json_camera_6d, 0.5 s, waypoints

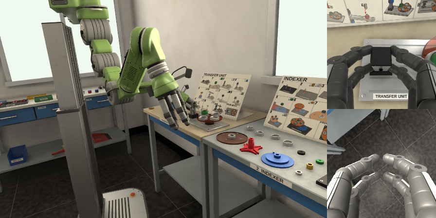R 51 39 637, 40 91 9, -17 17 -97, 4, tips 18 -10 147, 18 10 147, -18 10 147, -18 -10 147. L 190 -10 1419, 69 54 48, 46 19 -87, 25, tips 18 20 146, 18 -21 146, -18 -21 146, -18 20 146. Base. Camera 455, -8 -96 -26
{"right": {"position": [0.051, 0.039, 0.637], "rotation": [0.900, -0.377, -0.220, -0.165, 0.172, -0.971], "gripper": 0.004, "thumb": [0.018, -0.010, 0.147], "index": [0.018, 0.010, 0.147], "middle": [-0.018, 0.010, 0.147], "ring": [-0.018, -0.010, 0.147]}, "left": {"position": [0.190, -0.010, 1.419], "rotation": [0.562, -0.819, 0.115, 0.457, 0.191, -0.869], "gripper": 0.025, "thumb": [0.018, 0.020, 0.146], "index": [0.018, -0.021, 0.146], "middle": [-0.018, -0.021, 0.146], "ring": [-0.018, 0.020, 0.146]}, "base": [0.000, 0.000, 0.000]}

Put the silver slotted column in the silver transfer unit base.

{"right": {"position": [0.051, 0.039, 0.637], "rotation": [0.900, -0.377, -0.220, -0.165, 0.172, -0.971], "gripper": 0.004, "thumb": [0.018, -0.010, 0.146], "index": [0.018, 0.010, 0.146], "middle": [-0.018, 0.010, 0.146], "ring": [-0.018, -0.010, 0.147]}, "left": {"position": [0.190, -0.009, 1.419], "rotation": [0.563, -0.818, 0.115, 0.457, 0.192, -0.869], "gripper": 0.042, "thumb": [0.018, 0.030, 0.147], "index": [0.018, -0.031, 0.146], "middle": [-0.018, -0.031, 0.146], "ring": [-0.018, 0.030, 0.146]}, "base": [0.000, 0.000, 0.000]}
